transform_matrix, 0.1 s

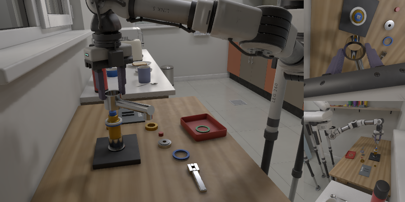R 857 -114 227, 1 -4 -100, -98 -20 0, 48. Base. Camera 1010 450 413, -40 -85 -35, -89 44 -5
matrix: 0.202 -0.979 0.011 0.857 -0.978 -0.203 -0.042 -0.114 0.044 -0.002 -0.999 0.227; gripper: 0.048
base: 0.000 0.000 0.000

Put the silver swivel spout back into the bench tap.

matrix: 0.205 -0.979 -0.001 0.850 -0.979 -0.205 -0.012 -0.157 0.012 0.003 -1.000 0.238; gripper: 0.038
